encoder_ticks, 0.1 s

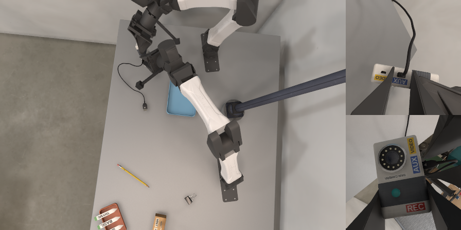R joints -16 -16 122 38 58 16, 368 -282 1006, 63 38 -68, 14 80 58, 60. L joints 66 37 67 27 100 -90, 373 -227 1009, 46 -61 -65, 26 -61 75, 26. Camera 306 118 1845, -3 -13 -99, -99 11 2
1868,1864,3433,2476,2705,2232,60,2801,2474,2808,2354,3189,1019,26

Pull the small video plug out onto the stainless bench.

1868,1864,3433,2476,2705,2232,49,2800,2474,2811,2352,3189,1019,22
